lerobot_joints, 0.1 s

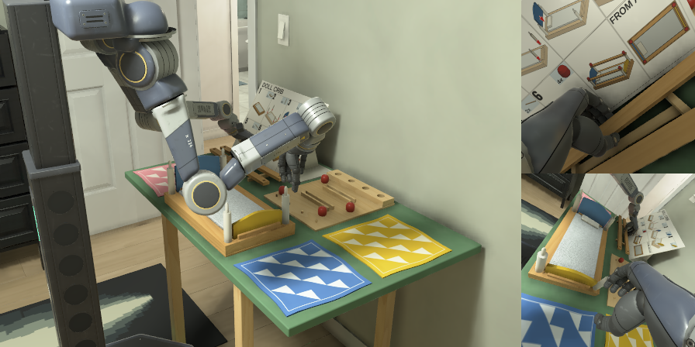R joints 49 28 -37 93 57 -108 -73, 423 -229 212, 0 0 -100, 17 99 0, 46, tips 15 16 124, 21 77 126, 4 77 125, -13 77 121, -28 80 109. L joints 18 32 9 44 14 -43 -31, 602 366 25, 0 0 -100, -100 -5 0, 21, tips 16 -29 124, 20 -65 125, 4 -64 125, -13 -63 122, -28 -62 109. Torso joints 671. Base. Camera -229 -1321 783, 42 82 -40, 89 -46 0
{"right_j1.pos": 49.4, "right_j2.pos": 27.7, "right_j3.pos": -37.1, "right_j4.pos": 92.7, "right_j5.pos": 57.4, "right_j6.pos": -108.2, "right_j7.pos": -73.2, "right_grip.pos": 48, "right_thumb_x.pos": 14.7, "right_thumb_y.pos": 16.2, "right_thumb_z.pos": 124.0, "right_index_x.pos": 21.1, "right_index_y.pos": 77.4, "right_index_z.pos": 125.6, "right_middle_x.pos": 4.4, "right_middle_y.pos": 77.1, "right_middle_z.pos": 125.5, "right_ring_x.pos": -13.0, "right_ring_y.pos": 77.2, "right_ring_z.pos": 121.4, "right_little_x.pos": -27.7, "right_little_y.pos": 79.6, "right_little_z.pos": 109.5, "left_j1.pos": 18.2, "left_j2.pos": 32.4, "left_j3.pos": 8.6, "left_j4.pos": 43.9, "left_j5.pos": 14.1, "left_j6.pos": -42.6, "left_j7.pos": -31.4, "left_grip.pos": 22, "left_thumb_x.pos": 15.7, "left_thumb_y.pos": -28.7, "left_thumb_z.pos": 124.1, "left_index_x.pos": 20.5, "left_index_y.pos": -64.9, "left_index_z.pos": 125.1, "left_middle_x.pos": 3.7, "left_middle_y.pos": -64.1, "left_middle_z.pos": 125.1, "left_ring_x.pos": -12.8, "left_ring_y.pos": -62.8, "left_ring_z.pos": 121.9, "left_little_x.pos": -27.9, "left_little_y.pos": -61.9, "left_little_z.pos": 109.4, "t1.pos": 670.9, "forward.pos": 0.0, "left.pos": 0.0, "turn_left.pos": 0.0}

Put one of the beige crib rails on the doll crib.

{"right_j1.pos": 49.4, "right_j2.pos": 27.7, "right_j3.pos": -37.1, "right_j4.pos": 92.7, "right_j5.pos": 57.4, "right_j6.pos": -108.2, "right_j7.pos": -73.2, "right_grip.pos": 48, "right_thumb_x.pos": 14.8, "right_thumb_y.pos": 15.9, "right_thumb_z.pos": 124.0, "right_index_x.pos": 21.0, "right_index_y.pos": 77.5, "right_index_z.pos": 125.6, "right_middle_x.pos": 4.4, "right_middle_y.pos": 77.1, "right_middle_z.pos": 125.4, "right_ring_x.pos": -13.0, "right_ring_y.pos": 77.4, "right_ring_z.pos": 121.4, "right_little_x.pos": -27.7, "right_little_y.pos": 79.5, "right_little_z.pos": 108.7, "left_j1.pos": 18.2, "left_j2.pos": 32.3, "left_j3.pos": 8.6, "left_j4.pos": 44.1, "left_j5.pos": 14.0, "left_j6.pos": -42.7, "left_j7.pos": -31.2, "left_grip.pos": 6, "left_thumb_x.pos": 16.3, "left_thumb_y.pos": -45.9, "left_thumb_z.pos": 119.1, "left_index_x.pos": 20.2, "left_index_y.pos": -55.6, "left_index_z.pos": 122.6, "left_middle_x.pos": 4.1, "left_middle_y.pos": -59.8, "left_middle_z.pos": 123.9, "left_ring_x.pos": -12.5, "left_ring_y.pos": -60.6, "left_ring_z.pos": 121.0, "left_little_x.pos": -27.9, "left_little_y.pos": -61.9, "left_little_z.pos": 109.4, "t1.pos": 670.9, "forward.pos": 0.0, "left.pos": 0.1, "turn_left.pos": 0.0}
